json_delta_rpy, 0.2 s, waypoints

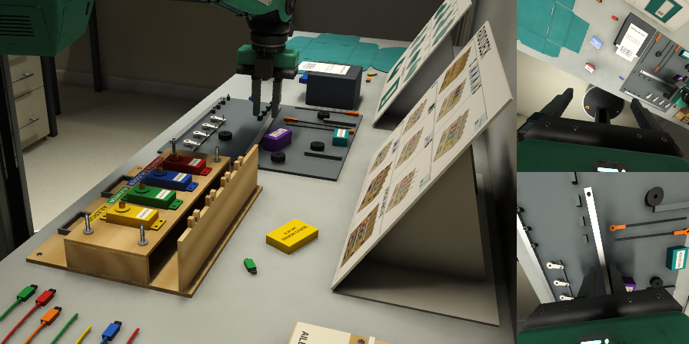R 555 -213 50, 0 0 -100, 97 -23 0, 26. L 562 111 319, 0 0 -100, 0 -100 0, 110. Base. Camera 525 -1298 431, 2 90 -43, 100 0 3

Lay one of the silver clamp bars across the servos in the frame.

{"right": {"position": {"x": 0.5, "y": 0.5, "z": -14.0}}, "left": {"position": {"x": 0.0, "y": -0.1, "z": 0.0}}}
